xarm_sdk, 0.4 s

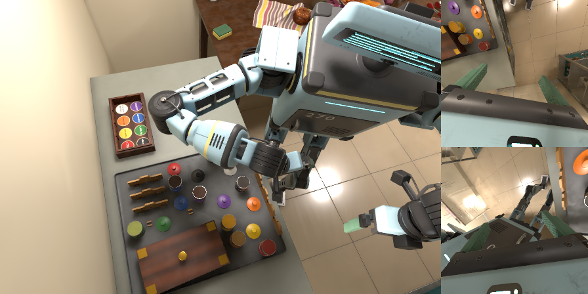R 297 -130 220, -30 55 -78, 17 -77 -61, 110. L 480 20 357, 0 0 -100, 0 100 0, 110. Base. Camera 633 -360 946, -45 0 -89, -15 99 8
right.set_servo_cartesian([296.5, -130.1, 219.8, -141.9, 7.8, 18.5])
right.set_gripper_position(850)
left.set_servo_cartesian([479.9, 20.4, 356.6, -179.7, 0.1, -179.9])
left.set_gripper_position(850)
base.move(0.0, 0.0, 0.0)

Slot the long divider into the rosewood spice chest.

right.set_servo_cartesian([317.9, -155.4, 184.7, -161.9, 3.4, 23.2])
left.set_servo_cartesian([480.0, 20.5, 356.8, -179.7, 0.1, -179.8])
base.move(0.1, 0.3, 0.0)
